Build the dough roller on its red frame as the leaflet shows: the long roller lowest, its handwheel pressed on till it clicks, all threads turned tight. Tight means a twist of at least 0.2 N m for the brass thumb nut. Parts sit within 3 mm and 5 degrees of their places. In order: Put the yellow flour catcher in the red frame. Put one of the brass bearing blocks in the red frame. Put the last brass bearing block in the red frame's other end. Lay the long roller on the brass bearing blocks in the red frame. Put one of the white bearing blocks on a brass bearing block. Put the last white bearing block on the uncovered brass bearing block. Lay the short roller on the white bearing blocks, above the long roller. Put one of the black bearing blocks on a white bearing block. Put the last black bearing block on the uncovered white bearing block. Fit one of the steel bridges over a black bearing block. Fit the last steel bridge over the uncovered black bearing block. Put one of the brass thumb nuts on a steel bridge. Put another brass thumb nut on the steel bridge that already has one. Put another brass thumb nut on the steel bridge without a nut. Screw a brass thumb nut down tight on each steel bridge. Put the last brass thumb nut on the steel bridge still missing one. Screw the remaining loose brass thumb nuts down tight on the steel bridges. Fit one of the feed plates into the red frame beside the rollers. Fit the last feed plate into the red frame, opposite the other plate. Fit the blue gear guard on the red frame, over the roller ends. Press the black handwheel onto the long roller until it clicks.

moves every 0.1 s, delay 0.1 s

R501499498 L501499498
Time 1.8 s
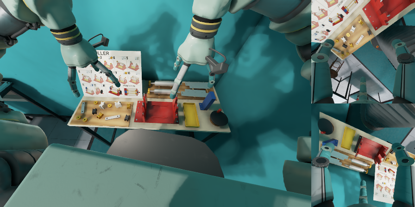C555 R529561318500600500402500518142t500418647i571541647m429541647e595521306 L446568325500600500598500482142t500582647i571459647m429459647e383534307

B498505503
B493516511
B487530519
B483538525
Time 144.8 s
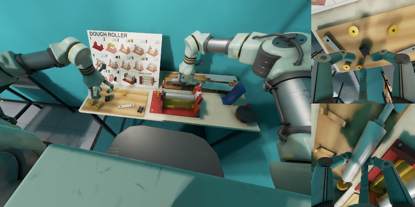C556 R545612370500600500488500401022t500461647i509507644m498507645e584535313 L429609344500600500598500519040t500528632i524486632m476486632e375545298

R485432455
R483428449i486486489
R482430446
R481439442m515479483
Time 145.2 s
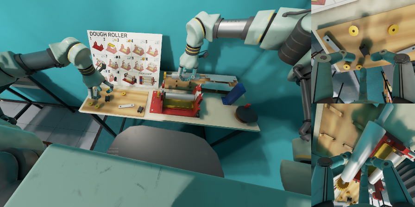C556 R541593358500600500488500401022t500461647i509506644m497506645e589521308 L429609344500600500598500519040t500528632i524486632m476486632e375545298

R480454440
R482483445
R486511455t500526491i487487490m514479484
R491531470
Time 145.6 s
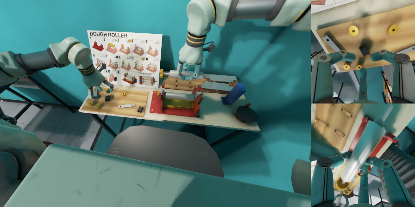C555 R535578341500600501488501401022t500460647i509506643m497505645e593509302 L429609344500600500598500519040t500528632i524486632m476486632e375545299

R496537484
R498530493
R500520496i488487490m513479485
R500510497
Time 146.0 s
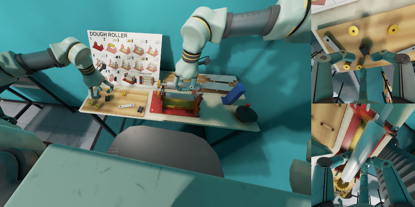C556 R532589334500600500487500401022t500460647i509506643m497505645e594515303 L429609344500600500598500519040t500528632i524486632m476486632e375545299

Ri489487491
hold
hold
Rm512478486
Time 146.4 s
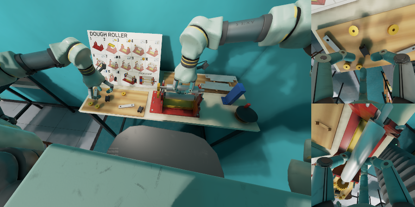C555 R532592334500600500488500401022t500460647i509505643m497505645e594517304 L429609344500600500598500519040t500528632i524486632m476486632e375545299

hold
Ri490487492
hold
hold
R501498499
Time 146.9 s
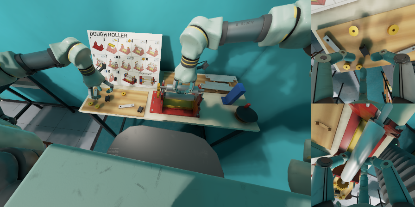C556 R532592334500600500488500401022t500460647i509505644m497505646e594517304 L429609344500600500598500519040t500528632i524486632m476486632e375545299

R501500498
R501503498501501501500i491487492m511478486
R501504497
R501505498
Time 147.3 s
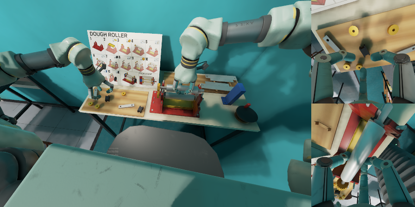C556 R532593334500600500487500401022t500460647i509505644m497505646e595517304 L429609344500600500598500519040t500528632i524486632m476486632e375545299

R500504498
R500505499
R500504498t500527490i492486492
R501505498
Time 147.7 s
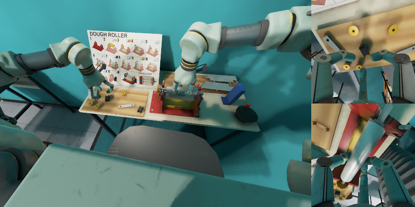C556 R532595333499600500487500401022t500460647i509505644m497505646e595519305 L429609344500600500598500519040t500528632i524486632m476486632e375545299

R501504498
R501504499i492487492m510479487
R501501499
hold
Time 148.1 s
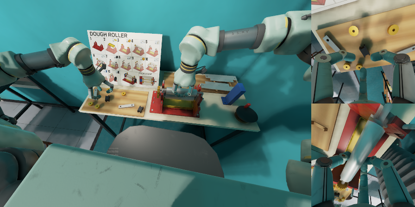C556 R532597333499600500487500401022t500459646i509504644m497504645e595520305 L429609344500600500598500519040t500528632i524486632m476486632e375545299

Ri493486493m510480487
hold
hold
hold
hold
hold
hold
Ri494485493m510480488
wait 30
R501500499500500501500t500514496i496494497m507492495
Rt500499500i499500500m501500500
Rt500499500i501501500m499500500
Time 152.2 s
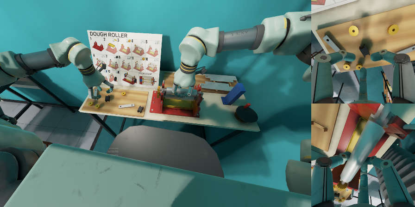C555 R532598334499600500487500401022t500459646i509505644m497505646e595521305 L429609344500600500598500519040t500528632i524486632m476486632e375545299

Rt500498500i503500499m497500499
Rt500497500i503501500m496501499
Rt500493500i512506501m488505500
Rt500489500i526514502m473512500
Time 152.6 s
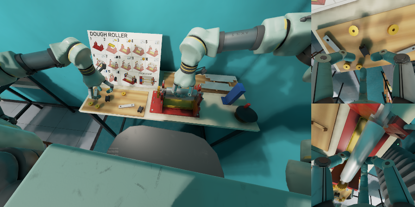C555 R532598334498600500487500401028t500456646i512507644m495507645e596521306 L429609344500600500598500519040t500528632i524486632m476486632e375545299

R500497498t500494500i522512502m470514500
R500488498t500499500i513508501m480510500
R502477499t500505500i496499500m502498500
R508466502t500512500i490495500m509495501
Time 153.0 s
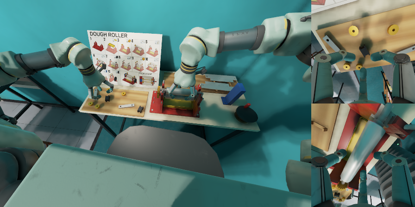C555 R532597334498600500487500401071t500448646i534519646m467519646e596521305 L430609344500600500598500519040t500528632i524486632m476486632e375545299

R518462506t500512500i490495500m509494501
R535465513t500512500i496498500m504498500
R552471520t500512500i497498500m503498500
R565477526500499499500t500512500
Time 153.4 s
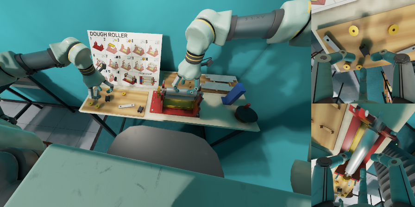C555 R536587335498600500487500401048t500461647i525515646m476514647e598515302 L430609344500600500598500519040t500528632i524486632m476486632e375545299

R571479528t500501499i496497499m505497499
R573480529t500501499i495497498m505497498
R573480529t500501500i499500500m501500500
R574480529t500505500i498499500m502499500
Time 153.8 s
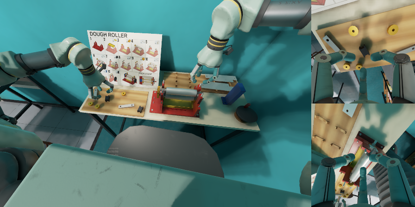C555 R557580344499600500487500401037t500469646i521512645m480512646e607512295 L429609344500600500598500519040t500528632i524486632m476486632e375545299

R574480529500500499500m501499500
R574480530t500501501i502501501m497501501
R573481530t500501501m496502501 L501500499
R568482527 L500509498
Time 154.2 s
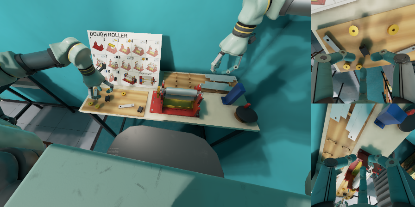C555 R579575354499600500487499401033t500473646i520512646m480511646e612511291 L429609344500600500598500519040t500528632i524486632m476486632e375545299

R562484524 L500519498500501501500
R551486519 L500527498
R540488515 L500530498
R528491510501499499500 L500525499500501500500
